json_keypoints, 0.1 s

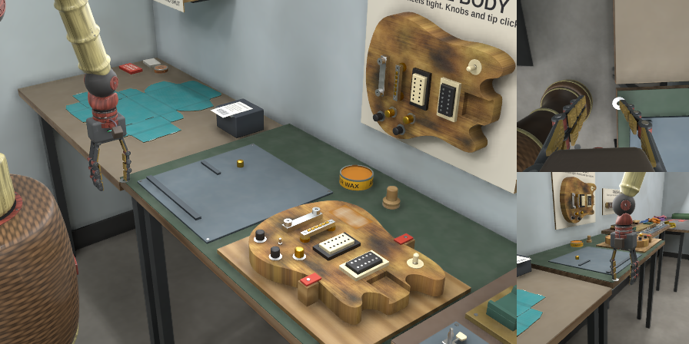R 382 356 841, -3 -1 -100, 99 15 -3, 70. Base. Camera 60 -1233 1695, 38 79 -47, 90 -44 -2
{"arm": {"points": [384.8, 356.6, 961.2, 337.0, 349.0, 842.5, 426.1, 362.4, 840.0]}, "base": [0.0, 0.0, 0.000]}

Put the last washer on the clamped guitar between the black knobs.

{"arm": {"points": [384.1, 355.7, 962.3, 336.3, 348.0, 843.7, 425.3, 361.3, 841.1]}, "base": [0.2, 0.0, 0.000]}
